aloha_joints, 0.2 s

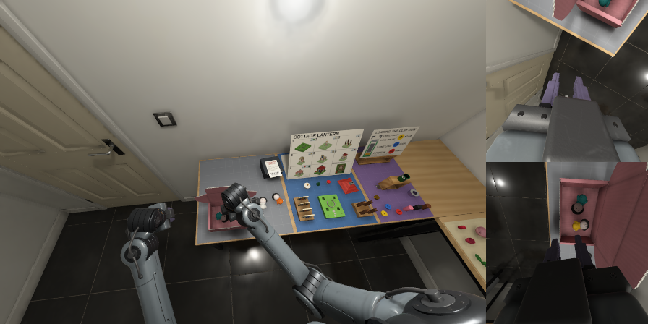R joints 2 -7 -23 106 1 -108 -66, 406 -39 229, 0 11 -99, 100 -2 0, 31. L joints 2 -5 4 110 -26 -95 -70, 489 210 246, 31 -3 -95, -95 2 -31, 30. Torso joints 653. Base. Camera 224 -24 949, 49 -18 -85, -35 -94 0
[0.042, -0.082, 0.062, 1.922, -0.445, -1.655, -1.230, 0.32, 0.039, -0.120, -0.408, 1.844, 0.013, -1.878, -1.152, 0.33, 0.653, 0.000, 0.000, 0.000]

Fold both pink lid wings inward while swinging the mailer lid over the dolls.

[0.040, -0.083, 0.063, 1.924, -0.446, -1.653, -1.231, 0.32, 0.039, -0.118, -0.410, 1.844, 0.013, -1.880, -1.151, 0.33, 0.653, 0.009, 0.030, -0.104]
